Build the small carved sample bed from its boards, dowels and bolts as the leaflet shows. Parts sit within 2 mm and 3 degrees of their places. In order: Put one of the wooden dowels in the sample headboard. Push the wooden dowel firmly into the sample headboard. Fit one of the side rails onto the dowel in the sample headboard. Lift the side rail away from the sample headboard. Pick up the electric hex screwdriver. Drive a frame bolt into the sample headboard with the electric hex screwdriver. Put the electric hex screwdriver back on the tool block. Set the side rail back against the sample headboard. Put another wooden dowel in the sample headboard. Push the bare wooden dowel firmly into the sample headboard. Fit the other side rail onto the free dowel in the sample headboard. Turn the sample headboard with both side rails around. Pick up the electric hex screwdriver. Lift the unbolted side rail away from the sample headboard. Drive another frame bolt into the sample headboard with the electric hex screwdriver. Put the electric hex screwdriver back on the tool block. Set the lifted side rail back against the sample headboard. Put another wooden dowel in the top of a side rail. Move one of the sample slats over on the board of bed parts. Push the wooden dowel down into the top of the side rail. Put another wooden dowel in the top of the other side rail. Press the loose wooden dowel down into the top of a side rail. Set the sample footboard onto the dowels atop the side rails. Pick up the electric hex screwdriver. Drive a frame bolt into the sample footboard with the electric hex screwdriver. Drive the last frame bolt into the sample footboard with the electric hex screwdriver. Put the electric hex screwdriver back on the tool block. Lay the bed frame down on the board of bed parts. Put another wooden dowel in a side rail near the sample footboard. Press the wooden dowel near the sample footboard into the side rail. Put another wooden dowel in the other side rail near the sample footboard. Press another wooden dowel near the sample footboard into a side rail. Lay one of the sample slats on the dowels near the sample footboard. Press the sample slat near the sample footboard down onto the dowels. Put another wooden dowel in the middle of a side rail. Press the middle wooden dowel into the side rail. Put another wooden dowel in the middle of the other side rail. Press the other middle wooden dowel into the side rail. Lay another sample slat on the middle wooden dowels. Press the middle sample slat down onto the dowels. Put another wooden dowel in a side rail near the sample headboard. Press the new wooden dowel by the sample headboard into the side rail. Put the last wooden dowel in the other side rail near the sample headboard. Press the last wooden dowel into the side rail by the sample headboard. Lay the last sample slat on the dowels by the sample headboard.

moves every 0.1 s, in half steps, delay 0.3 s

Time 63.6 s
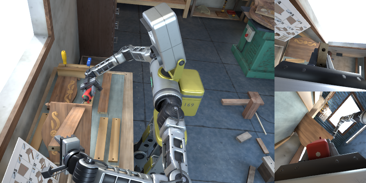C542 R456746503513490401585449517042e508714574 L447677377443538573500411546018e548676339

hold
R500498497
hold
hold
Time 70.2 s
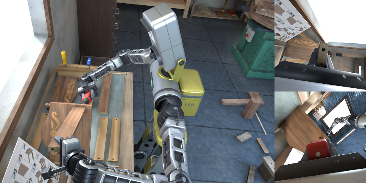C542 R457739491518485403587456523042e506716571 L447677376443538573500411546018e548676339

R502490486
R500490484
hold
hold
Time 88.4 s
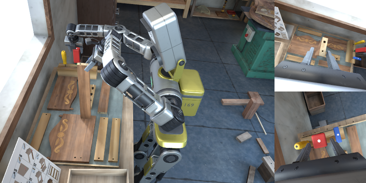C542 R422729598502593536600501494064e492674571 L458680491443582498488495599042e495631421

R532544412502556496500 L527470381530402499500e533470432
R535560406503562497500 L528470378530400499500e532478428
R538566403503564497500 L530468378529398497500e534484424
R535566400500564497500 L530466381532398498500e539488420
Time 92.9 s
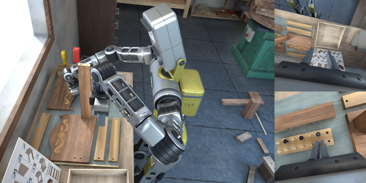C542 R446776529544590500499500400006e484700552 L485668396501600501499501400042e535640351

hold
hold
hold
hold
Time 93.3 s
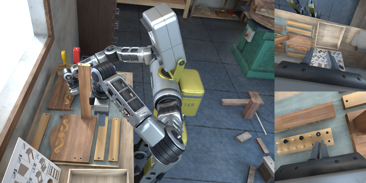C542 R446776529544590500499500400006e484700552 L485668396501600501499501400042e535640351

hold
hold
R499488498
R499472498
R495452494500498503500
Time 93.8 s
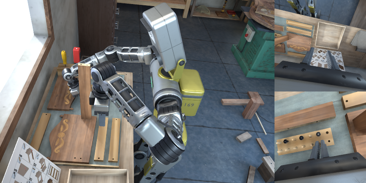C542 R446776529544590500499500400006e484700552 L485668396501600501499501400042e535640351

R490434488498492504500
R480418475497482505500e491452502
R473408463496474508500
R466404451496468511500
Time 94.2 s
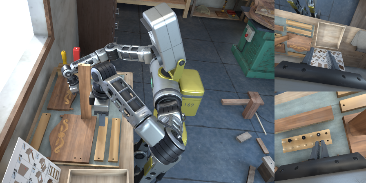C542 R444764526542591501504499400006e484695555 L485668396501600501499501400042e535640351

R459404443494462512500
R457404440493460513500
R457404440494460515500
R457404440494460515500
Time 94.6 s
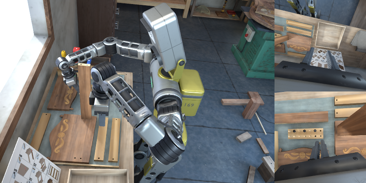C542 R437745517534594506527497404006e480684549 L485668396501600501499501400042e535640351

R458406439493460513500
R467412434494454512500
R481422428499446511500
R503436421505436509500
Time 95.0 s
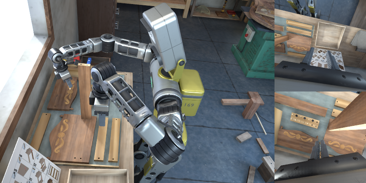C542 R427723503521597510555497417006e477672537 L485668396501600501499501400042e535640351

R524450412509426505500
R536460404512418503500e511460440
R542466399514414502500e516456436
R545468397513412500500
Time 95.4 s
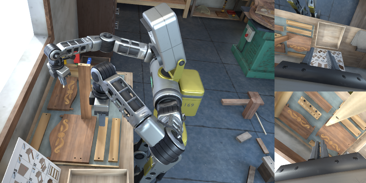C542 R428709485507598519588503453006e477664523 L485668396501600501499501400042e535640351

R545468397513412500500
R544470398514412502500
R541476401512414503500
R534502411510418502500
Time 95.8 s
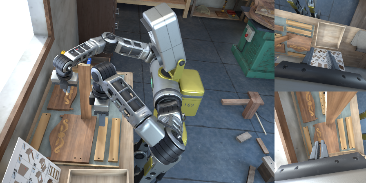C542 R439700460486595529596505527006e481656508 L485668396501600501499501400042e535640351

R525534429510424502500
R513570449507430502500
R504598461503434503500
R501612469501438502500e478560520
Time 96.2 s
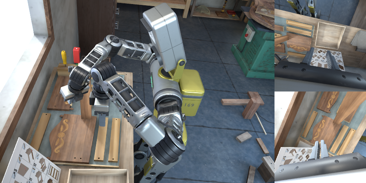C542 R445701443469592524567503574006e484654498 L485668396501600501499501400042e535640351

R500616472501440502500
R502620473500440503500
R502620473500440503500
R502618473501440502500
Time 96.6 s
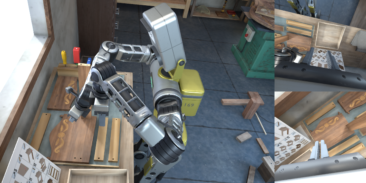C542 R446725435459591509524502597006e480666501 L485668396501600501499501400042e535640351

R503618472501440502500
R503612475500444503500
R504602479500452503500
R503582485501466502500
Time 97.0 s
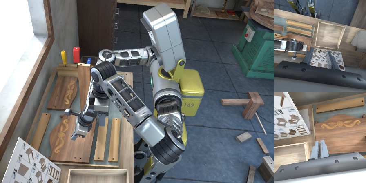C542 R446752429458590490478501597006e479680503 L485668396501600501499501400042e535640351

R502562490500480500500
R502540496500490500500
R500522500
hold
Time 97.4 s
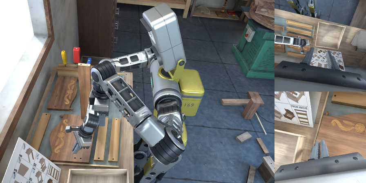C542 R447771425462590479452500588006e480691501 L485668396501600501499501400042e535640351

R500502500
hold
hold
R502498499
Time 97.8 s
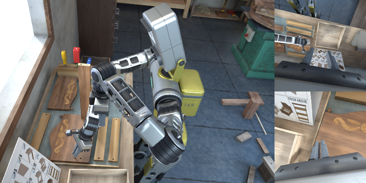C542 R447774425462590478451500587006e481693501 L485668396501600501499501400042e535640351

R503498497
hold
R500502500
R500506500
R500508500
R500508500
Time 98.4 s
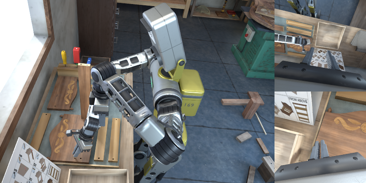C542 R448774425462590479451500587006e481693501 L485668396501600501499501400042e535640351

R500506500
R500504500
hold
hold
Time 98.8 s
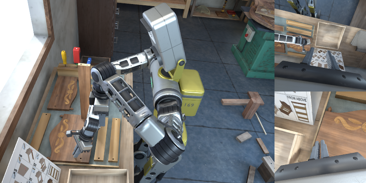C542 R448775425462590479451500587006e481694500 L485668396501600501499501400042e535640351

hold
hold
R500500500
hold
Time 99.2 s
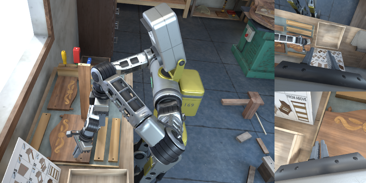C542 R448776425462590479451500587006e481694500 L485668396501600501499501400042e535640351

hold
hold
hold
hold
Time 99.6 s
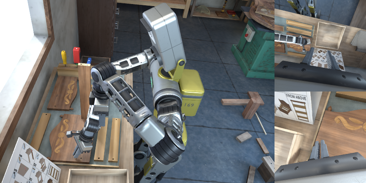C542 R448776425462590479451500587006e481694500 L485668396501600501499501400042e535640351

hold
hold
R500500500
hold
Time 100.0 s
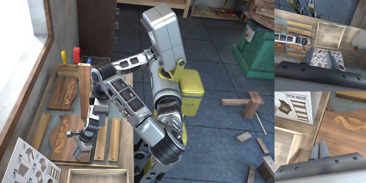C542 R448776425462590479451500587006e481694500 L485668396501600501499501400042e535640351

hold
hold
hold
hold
hold
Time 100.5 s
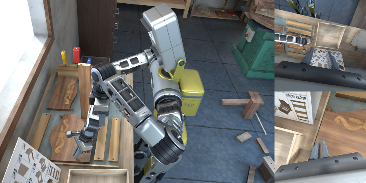C542 R448776425462590479451500587006e481694500 L485668396501600501499501400042e535640351

hold
R500498500500500500514
hold
hold
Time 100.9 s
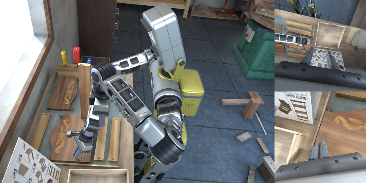C542 R448776425462590479451500587006e481694500 L485668396501600501499501400042e535640351

hold
R500498500
R498492501
R498486501
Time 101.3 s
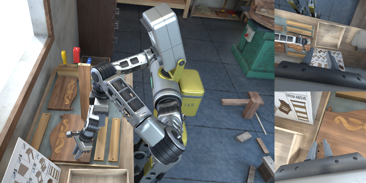C542 R448776425462590479451500587020e481694500 L485668396501600501499501400042e535640351

R500484500
R502484499
R500486500
R497492503
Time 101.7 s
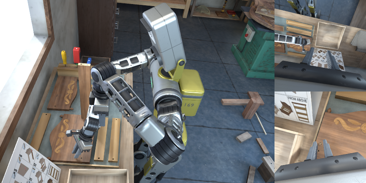C542 R448773425462590478451500587020e481693501 L485668396501600501499501400042e535640351

R495498507
R494502512
R494508515
R493516513
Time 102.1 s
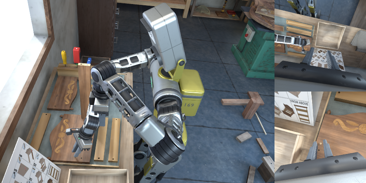C542 R447772426462590479451500587020e480691502 L485668396501600501499501400042e535640351

R496524508
R498530504
R500538503
R500542503
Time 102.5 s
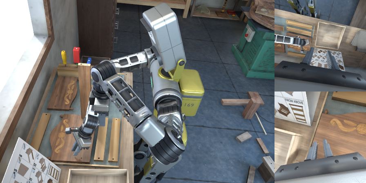C542 R446774428462590478451500587020e480693503 L485668396501600501499501400042e535640351

R498542501
R498546501
hold
R498538501
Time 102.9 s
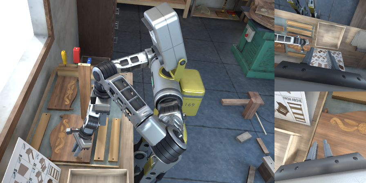C542 R446776428461589476450501587020e480694504 L486668397500600501499501400042e535640351

R497522500
R497504500
R496486498
R496478498
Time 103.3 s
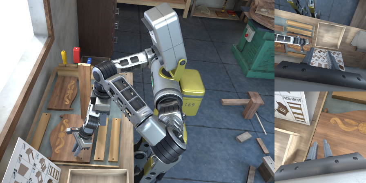C542 R446776429462589477450501587020e480694504 L485668396500600501499501400042e535640351

R502484499
hold
hold
hold
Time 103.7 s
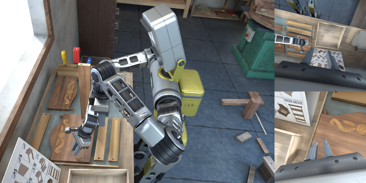C542 R446773429462590478451500587020e479692504 L485668396501600501499501400042e535640351

R503492503501502502540
R509482511501506502540
R523480528504516505540
R539482548508528507519
R559494573513542510500
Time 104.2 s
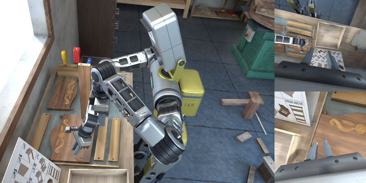C542 R447771429461590479452499588038e479690505 L485668396501600501499501400042e535640351

R575504591517552512500
R583508600517556512500
R581508604517558512500
R572506609512556511500
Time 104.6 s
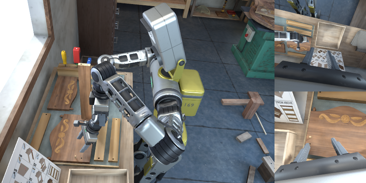C542 R457769442453588497475490596072e478686507 L485668396501600501499501400042e535640351

R561502615506554508500
R545496623498552504500
R533494627493550503500
R527492630488548504500
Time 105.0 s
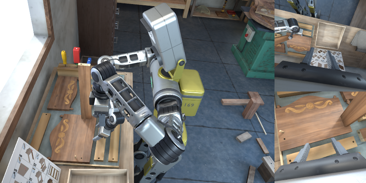C542 R474770465450583526518481597072e477689511 L485668396501600501499501400042e535640351

R524490629488548504500e508500622
R517492630491550505500e519496626
R509496629494552505500e528486618
R497500628497556505500e539484612
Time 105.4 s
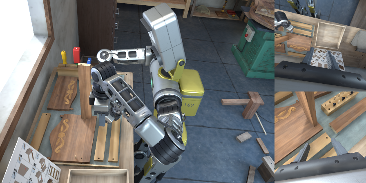C542 R481768493459584537553489584072e477689535 L485668396501600501499501400042e535640351

R488506625499558506500
R479508627504560505500
R478510626505560506500
R479510617505556506500
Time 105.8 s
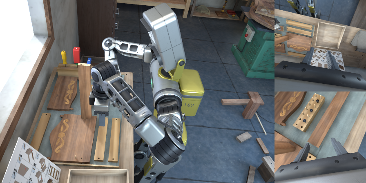C542 R482767522473584547583496556072e485686561 L485668396501600501499501400042e535640351

R482508602504548505500
R486504575503536503500
R489504547503524503500
R495502522
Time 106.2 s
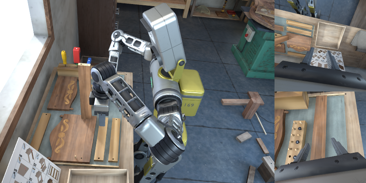C542 R477769549493582557599499514072e497684576 L485668396501600501499501400042e535640351

R499500506502502499500
hold
R500500500500500500500
R500502500
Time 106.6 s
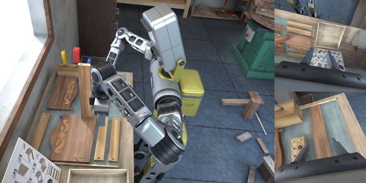C542 R475770558500581558600500499072e499683579 L485668396501600501499501400042e535640351

R499512498
R497524497
R497536497e497528493
R499542496501498502500e497536490
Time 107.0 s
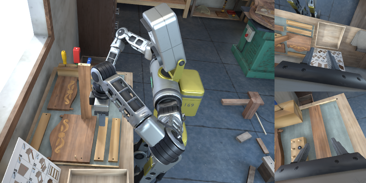C542 R475771558501581558600500499072e499684578 L485668396501600501499501400042e535640351

R500540497e494526489
R499532498
R499522498
R500514500
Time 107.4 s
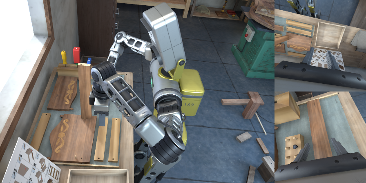C542 R475780557500581559600500500072e498690576 L485668396501600501499501400042e535640351

hold
R500502500
hold
hold
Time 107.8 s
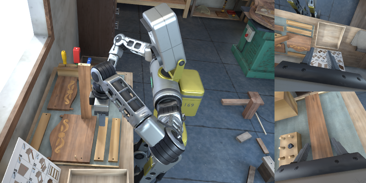C542 R474783557500581559600500500072e497692575 L485668396501600501499501400042e535640351

R500500500500500500460
R500500500500500500460
R500500500500500500460
R500500500500500500490
R500500500500500500490
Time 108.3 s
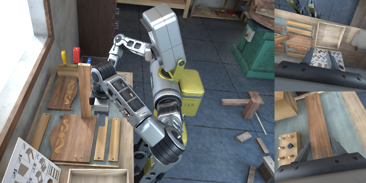C542 R474783557500581559600500500059e497692575 L485668396501600501499501400042e535640351

R500500500500500500490
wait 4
R500482500 L489490512500500500503
R500462497497500500500 L473480524
R501442489494502499500 L454474542
R504428473490502500500 L437472556498500501500
R509428447483500501500 L424484569
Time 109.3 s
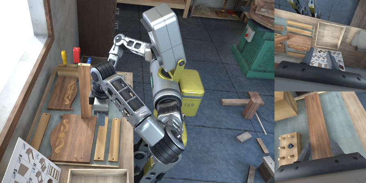C542 R475779557500581558600500500060e498690576 L482666399501600501499501400045e532637354

R517436422474500500500 L416498578
R521446401467500501500 L416512575e436476577
R522454390463500502500 L424518569500498503500
R523456384460500501500e488484492 L443514551
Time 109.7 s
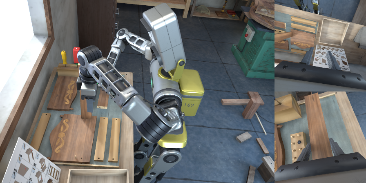C542 R476766548500587549600500499060e501683580 L468662411501600500499500400045e518628369

R521454383460500501500 L462510533
R517450381460498501500 L483504514
R513446382460496501500
R507444384462496500500 L500500500
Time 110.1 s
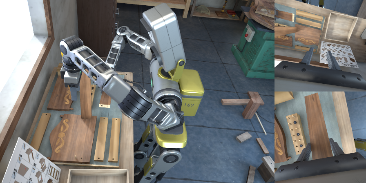C542 R481755524499598522600501499060e498680578 L454665424500600499500499400045e508627382

R501442383462498500500e470488465
R499440383462498500500
R498438386463496502500
R498440386462496500500
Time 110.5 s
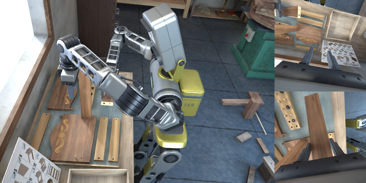C542 R484743498499600493600501501060e493679572 L452665426500600500500500400045e508627382

R496444383462498500500
R490448379459500500500e471512451
R488452379456500499500e474516449
R485456379458502498500e475522446
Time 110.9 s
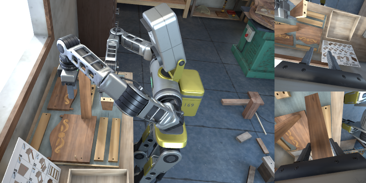C542 R484730473499593464600502503060e486679563 L452665426500600500500500400045e508627382

R483458380458504498500e476530442
R484458387458504498500e482532445
R485462402463502499500e486530447
R487472426473502498500e490524459
